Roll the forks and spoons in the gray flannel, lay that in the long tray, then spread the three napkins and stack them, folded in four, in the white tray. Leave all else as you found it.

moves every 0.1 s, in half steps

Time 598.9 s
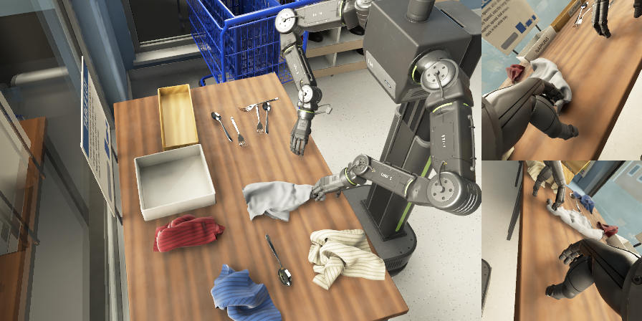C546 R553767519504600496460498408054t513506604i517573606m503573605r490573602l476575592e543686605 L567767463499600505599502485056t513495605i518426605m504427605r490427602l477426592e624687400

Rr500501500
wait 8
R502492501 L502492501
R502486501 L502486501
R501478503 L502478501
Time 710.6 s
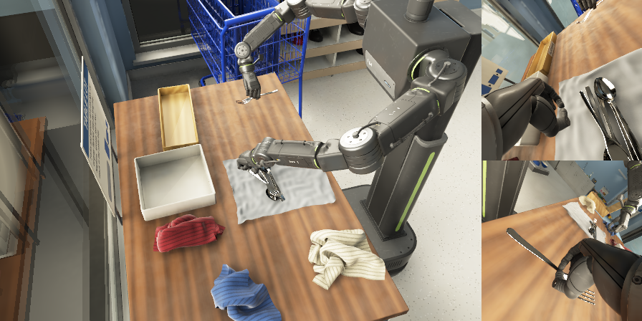C546 R508760588500600499535499406000t515530590i516544592m505538554r491535548l482535544e556676627 L502752478500600500566500425000t515468590i516453591m505463562r492466556l482467550e573674425

hold
R503494499 L503492497
hold
hold
hold
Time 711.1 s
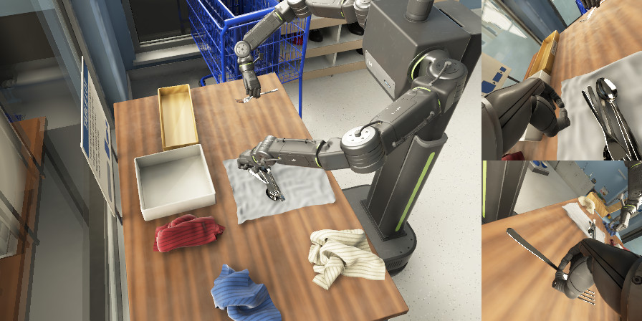C546 R508759588500600499535499406000t515530590i516544592m505538554r491535548l482535544e556675628 L502751478500600499568500426000t515468590i516453591m505463562r492466556l482467550e573672424

L508496490500496500500t500506500i499494500
L513496481500492500500t500508500i499492500
L521494461500484500500
L531492445500476500500e525468464
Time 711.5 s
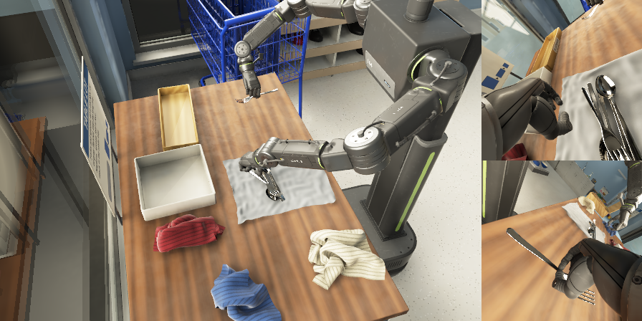C546 R508759588500600499535499406000t515530590i516544592m505538554r491535548l482535544e556675628 L504750474500600499572500430007t515475590i515446591m505463562r492466556l482467550e574671422

Re494496494 L538490424500468500500e533458452
L545490414502462501500
L550490407502460501500
L552490406500458500500
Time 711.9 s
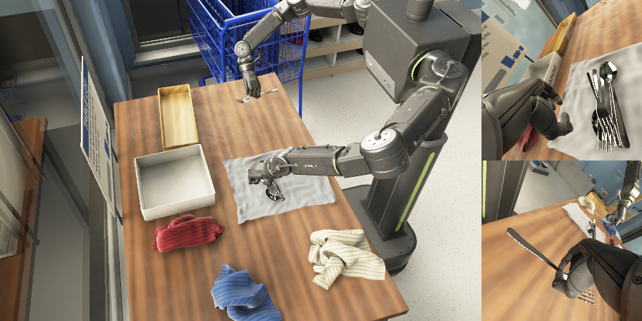C546 R508759588500600499535499406000t515530590i516544592m505538554r491535548l482535544e555675627 L511749459499600500585500447008t515476590i515445591m505463562r492466556l482467550e582665413

L552488406501458498500
L552490406501458498500
L550488405500458500500
L550490407500458500500
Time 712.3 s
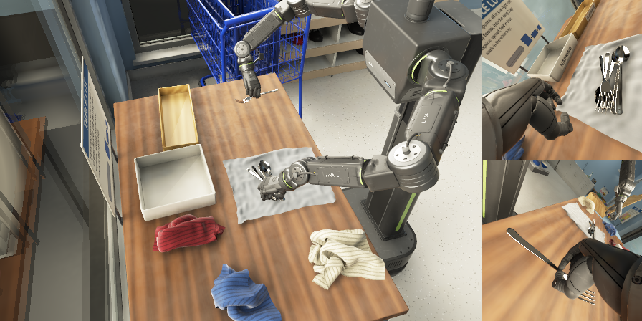C546 R508759588500600499535499406000t515530590i516544592m505538554r491535548l482535544e555675627 L519747444500600500595500469008t515476590i515445591m505463562r492466556l482467550e595665404

L546490412500462500500
L540492423500466500500e559496475
L530494440498474499500
L521496461498482499500
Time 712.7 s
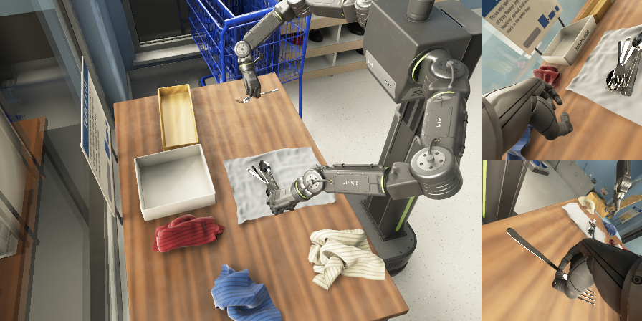C546 R508759588500600499535499406000t515530590i516544592m505538554r491535548l482535544e555674627 L525746431500600500599500488008t515476590i515445591m505463562r492466556l482467550e606665399

L511496478
L508498490500496500500
hold
hold
hold
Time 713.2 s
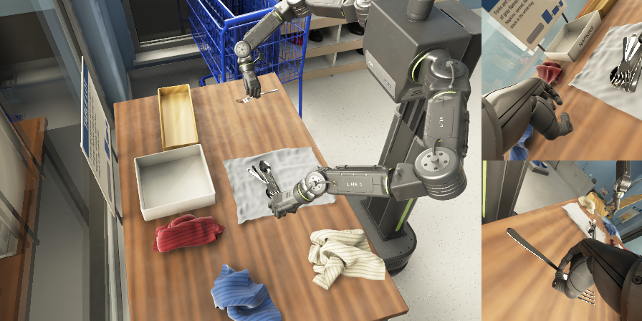C546 R508759588500600499535499406000t515530590i516544592m505538554r491535548l482535544e555674627 L526746429500600500600500491008t515476590i515445591m505463562r492466556l482467550e608665398

hold
hold
L501500503
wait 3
R502498494500502500500
R502496486500506500500
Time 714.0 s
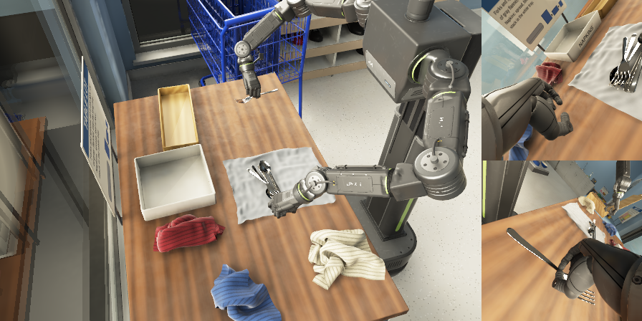C546 R508759588500600499535499406000t515530590i516544592m505538554r491535548l482535544e555674627 L526746429500600500600500491008t515476590i515445591m505463562r492466556l482467550e608665398

R505496472500514500500
R505494460500520500500
R507492446500528500500
R508490437499532502500
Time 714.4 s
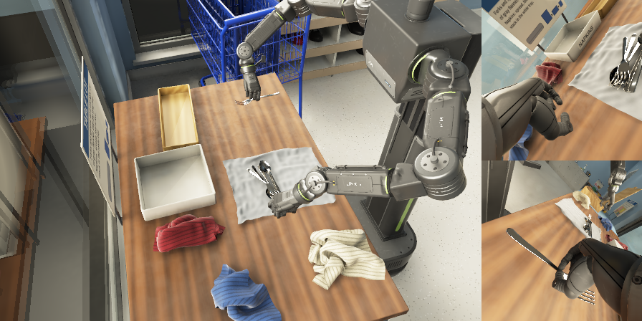C546 R508759582501600500525500403000t515530590i516544592m505538554r491535548l482535544e556674628 L526746429500600500600500490008t515476590i515445591m505463562r492466556l482467550e608665398

R508490431499536502500
R509490429500536500500
R509490429500536500500
R509490429500536500500
